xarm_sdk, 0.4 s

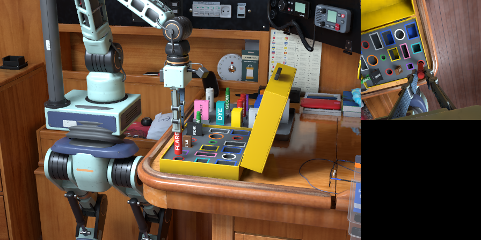R -223 -335 155, 0 0 -100, -100 0 0, 22. Base. Camera -1704 -760 720, 91 26 -34, 27 -96 -1
arm.set_servo_cartesian([-223.2, -335.1, 155.5, 180.0, 0.3, -89.8])
arm.set_gripper_position(136)
base.move(0.0, 0.0, 0.0)

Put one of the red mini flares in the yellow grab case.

arm.set_servo_cartesian([-223.3, -336.5, 148.6, 180.0, 0.2, -89.8])
arm.set_gripper_position(101)
